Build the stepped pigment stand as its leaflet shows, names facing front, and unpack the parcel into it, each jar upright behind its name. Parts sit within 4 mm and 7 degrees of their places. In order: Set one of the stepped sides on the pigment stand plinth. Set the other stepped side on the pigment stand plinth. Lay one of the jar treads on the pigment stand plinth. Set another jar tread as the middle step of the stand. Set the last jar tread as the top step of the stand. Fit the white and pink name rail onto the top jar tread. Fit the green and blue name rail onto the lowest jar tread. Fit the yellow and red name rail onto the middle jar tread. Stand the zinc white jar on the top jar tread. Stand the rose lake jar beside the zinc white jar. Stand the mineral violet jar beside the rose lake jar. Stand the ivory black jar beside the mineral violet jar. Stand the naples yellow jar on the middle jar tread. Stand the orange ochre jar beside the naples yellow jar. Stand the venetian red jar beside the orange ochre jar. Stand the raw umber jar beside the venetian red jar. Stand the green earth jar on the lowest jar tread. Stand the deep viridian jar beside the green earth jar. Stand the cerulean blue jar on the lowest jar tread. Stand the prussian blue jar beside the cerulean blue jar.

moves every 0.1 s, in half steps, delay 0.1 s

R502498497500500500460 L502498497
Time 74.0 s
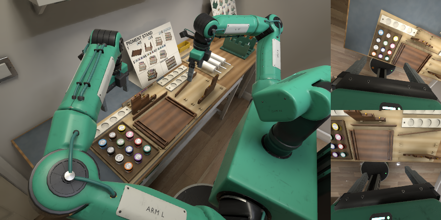C548 R543634424501600500549500587110e627594463 L465629372500600500549500587110e462587279

R506500501500506500460 L499494490
R511502509500514500460 L495486478
R522512521500528500460 L488484455
R535526535500544500466 L479488431
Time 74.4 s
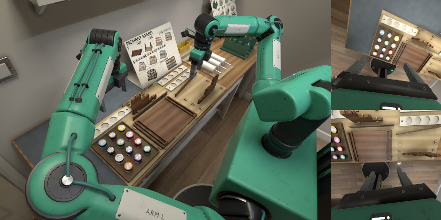C548 R545635426501600499556500583053e628595463 L464627369500600500549500587110e462587277

R542536542502556501500 L478496428
R544540546502560501500e553556505 L485506444e494508452
R547542550500560500500e550568503 L492512467
R547544550500560500500e546578502 L497508486
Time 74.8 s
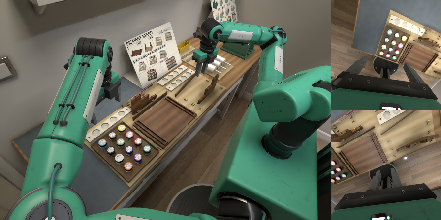C548 R556645438500600499588500547030e642611465 L460627355500600500549500587110e460589263

R547544550501560498500 L499506497
R545544549501558498500
R544544546500558500500
R544544546500558500500
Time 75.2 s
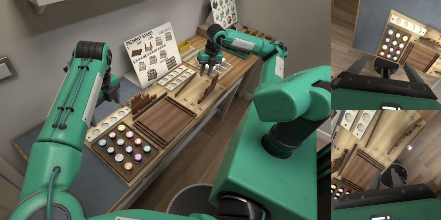C548 R566655449501600499600500503030e653629463 L460628355500600500549500587110e460589263

R543544548501558498500
R543544548503558499500 L501500498
R544546546502558501500
R544546543500556500500e541538471
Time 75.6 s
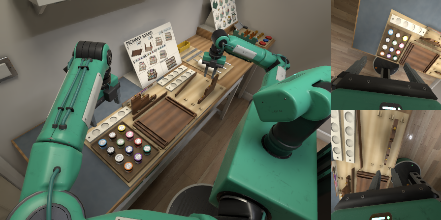C548 R575666460500600499591499459030e662644458 L460629355500600500549500587110e460589263

R535540535501544498500e534518476
R523530524501532498500e521506485
R513518513502518501500e513502489
R505510503
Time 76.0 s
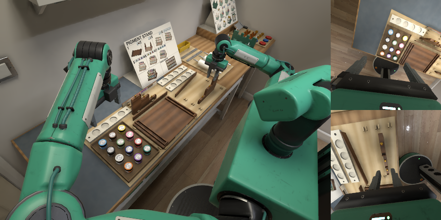C548 R581673467501600499578499438030e668646454 L460629355500600500549500587110e460589263

R501504498
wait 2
R499498497
hold
L500498496
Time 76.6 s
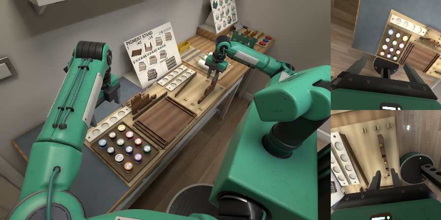C548 R581674467500600499578499437030e669647453 L460629355500600500549500587110e460589263

R500496496 L501496494
hold
hold
hold
R504510498
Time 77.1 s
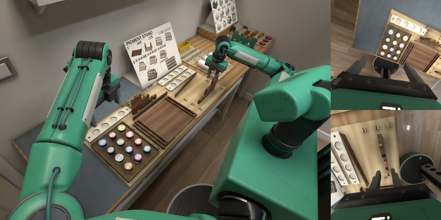C548 R581674467500600499578499437030e669647453 L460628355500600500549500587110e460589263

R505522496
R504538498
R501548498
R499554497
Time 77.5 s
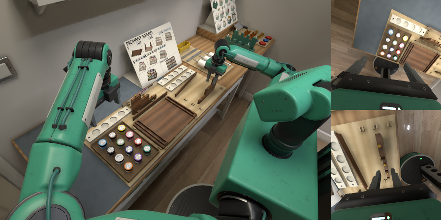C548 R581683467501600499578499437030e671648452 L460628355500600500549500587110e460589263

R499554497e506508494
R502546497
R501536498
R501522498e502486501
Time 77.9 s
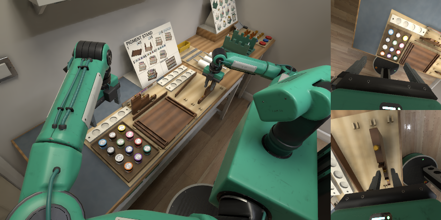C548 R582693467500600499578499437030e672649450 L460628355500600500549500587110e460589263

R501508498e501482503
Re499494502
hold
hold
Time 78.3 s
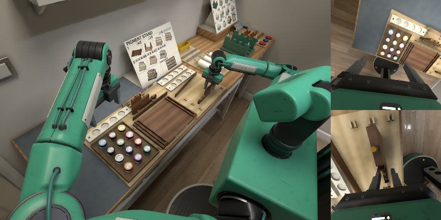C548 R582695467500600499578499437030e673647450 L460628355500600500549500587110e460589263

R500498496500502500470 L500500496
hold
hold
R501498498
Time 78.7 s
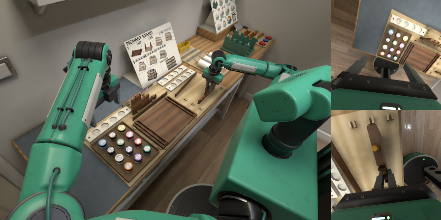C548 R581695466500600499577499436012e673647450 L460628355500600500549500587110e460589262

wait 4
R503498499
hold
hold
hold
R501482498
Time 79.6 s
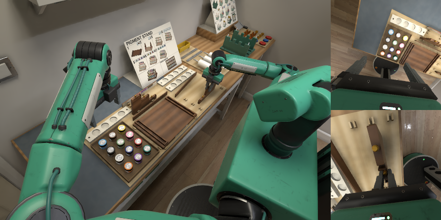C548 R582695467500600499577499436012e673647450 L460628355500600500549500587110e460589262

R500466496500498500500
R488452485501492498500
R475442473501486498500
R457448459500478500500
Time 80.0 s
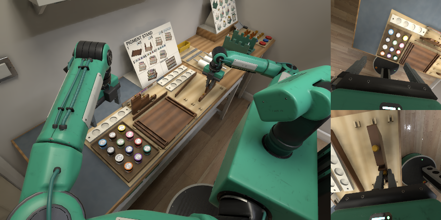C548 R579686464501600500581499441012e670645453 L460628355500600500549500587110e460589262

R444462447500470500500
R440474442500466500500
R439480439500466500500
R439486439500468500500
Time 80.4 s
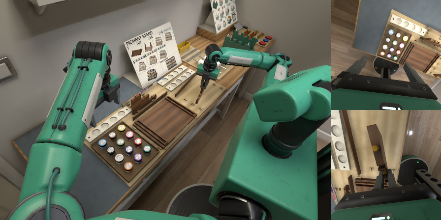C548 R566679452501600500593499462012e657635461 L460628355500600500549500587110e460589262

R437490438500466500500
R437492438499466502500e418448530
R436494440499466502500e416444526
R436496440502466501500e411446523
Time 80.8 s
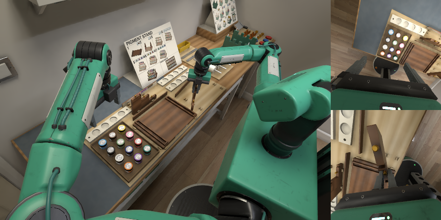C548 R552678439501600499599499487012e640624468 L460628355500600500549500587110e460589262

R436498440502466501500e402454518
R437498438500466500500e401458512
R437500438499466502500e401458505
R436500440499466502500
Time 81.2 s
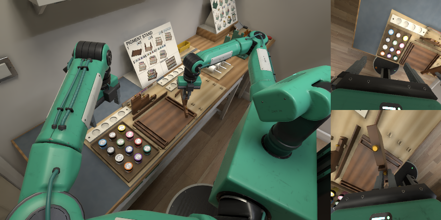C548 R537679426501600500599499514012e618614470 L460628355500600500549500587110e460589262

R436502440500466500500
R436504440500466500500
R435504441499466502500
R436504440499466502500e402482480
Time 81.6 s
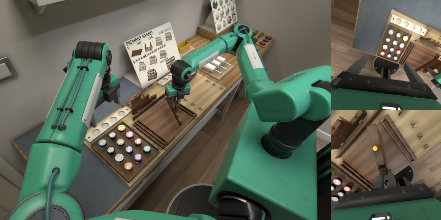C548 R523680412501600499592499539012e595609468 L460628355500600500549500587110e460589262

R438506441502466501500e401484474
R436506440502466501500e403490471
R438508441499466502500e409498468
R439510442499468502500
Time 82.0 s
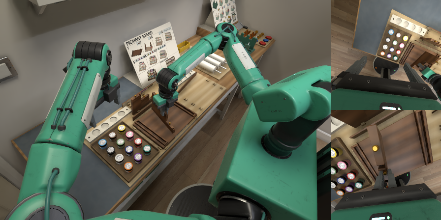C548 R511682401502600500581499559012e579607464 L460628355500600500549500587110e460589262

R444510447499470502500
R455510458500476500500
R471510471502484501500
R486508484501492503500
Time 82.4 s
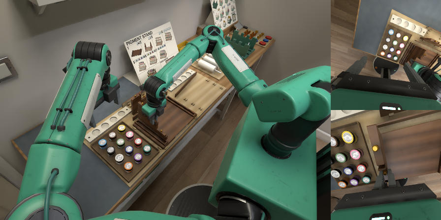C548 R499685390502600500566499575012e561608455 L459628355500600500549500587110e460589262

R498504496
R502502501
hold
R501500498
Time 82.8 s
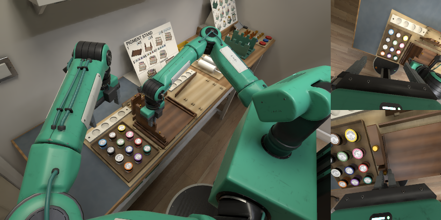C548 R498686389501600500565500576012e560609455 L460628355500600500549500587110e460589262

hold
hold
hold
R504500498
R504504498
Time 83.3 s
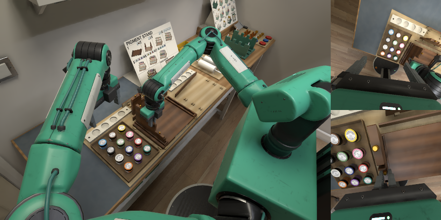C548 R498687389501600500565500576012e560609455 L460628355500600500549500587110e460589262

R504506500
R503506502
R502502501
R499500502
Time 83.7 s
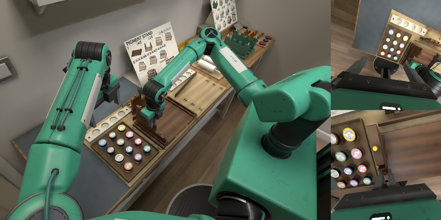C548 R499688389501600500565500576012e560610456 L460628354500600500549500587110e460589262

R496500500
R497500498
R498500496
R500500496
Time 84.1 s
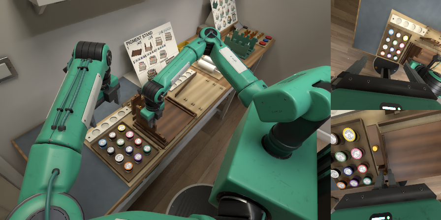C548 R498688389501600500565499576012e559610455 L460628355500600500549500587110e460589262

R504500498
R506500499
R503500499
R500500500
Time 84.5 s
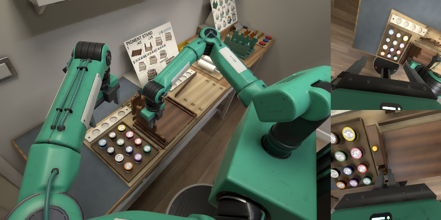C548 R499689389501600500565500576012e560610455 L460628355500600500549500587110e460589262

R500502500
R500502500
hold
hold
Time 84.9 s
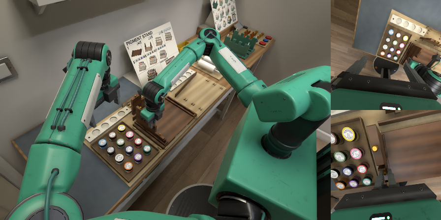C548 R498689389501600500565500576012e559611455 L460628355500600500549500587110e460589262

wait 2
R502504501
R502508501
R500506500
R500504500500500500514
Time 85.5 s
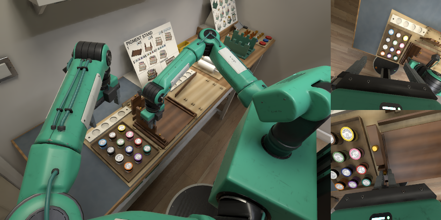C548 R498691389501600499565500576012e559611455 L460628355500600500549500587110e460589262

hold
hold
hold
hold
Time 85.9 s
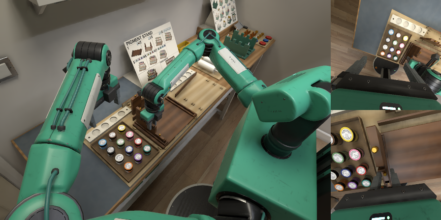C548 R498691389501600499565500576026e559612455 L460628355500600500549500587110e460589262

hold
R504482498e500486496
R503464499
R500438500
R500420504500504500500
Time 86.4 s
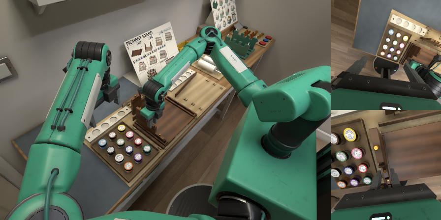C548 R498686389501600500565500576026e560609455 L460628355500600500549500587110e460589262

R496418521500520500500
R494430541500538500505
R491448560500552500500e535472508
R488464573500562500500
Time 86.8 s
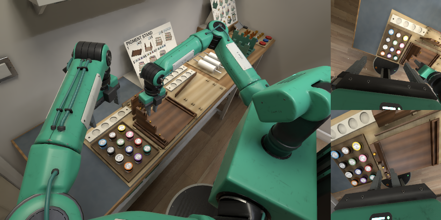C548 R497668398501600499583500556031e568600457 L460628355500600500549500587110e460589262

R486478576502568501500
R485488578502570501500
R484494579500570500500
R486500580500570500500e516502508
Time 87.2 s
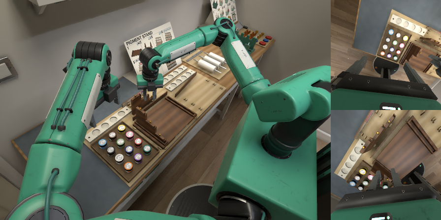C548 R493665413501600499599500513031e573599459 L460628355500600500549500587110e460589262

R485506578502568501500e511500505
R486510576502568501500e507506504
R487518574500566500500e504510505
R487522567500560500500
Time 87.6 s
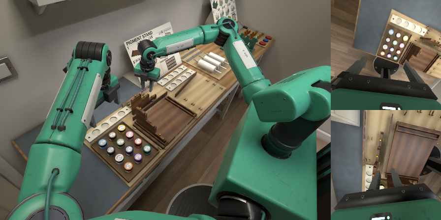C548 R490668431501600499592499461031e577600461 L460628355500600500549500587110e460589262

R490526550502546501500
R495526532502528501500
R498516515502514501500
R501508503
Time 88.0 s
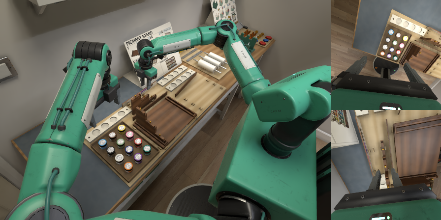C548 R488673441501600500576499435031e578603462 L460628355500600500549500587110e460589262

hold
R502500497
hold
hold
R501512498
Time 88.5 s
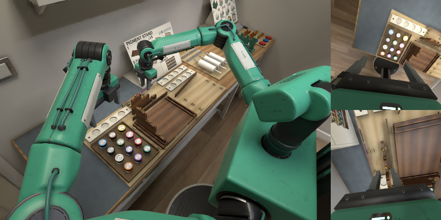C548 R488674441500600500576500434031e578603462 L460628355500600500549500587110e460589262

R501528498501498498500
R501542498
R501550498500500500500
R501554498
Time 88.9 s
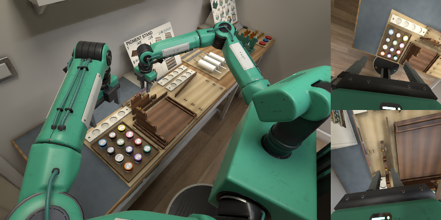C548 R487680441501600500576499435031e576606462 L460628355500600500549500587110e460589262

R503552499e487520502
R501548498
R501538498
R501524498
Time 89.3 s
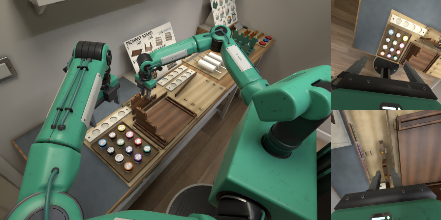C548 R488693441501600500576499435031e574611463 L460628355500600500549500587110e460589262

R501508498
hold
hold
R501498498500500500470
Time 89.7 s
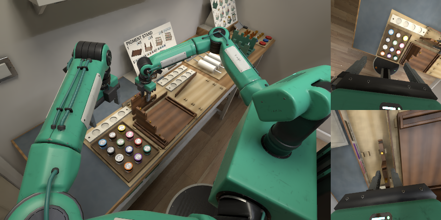C548 R488696441501600500576499435031e574612463 L460628355500600500549500587110e460589262

hold
hold
hold
hold
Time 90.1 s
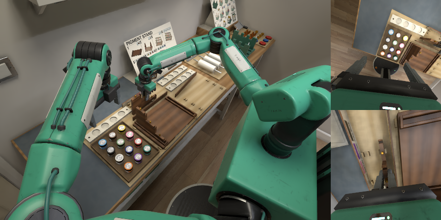C548 R487696441501600500576499435012e574612463 L460628355500600500549500587110e460589262

hold
R503480499
R506462499500502500500
R517440496500514500500
R532428494500528500500
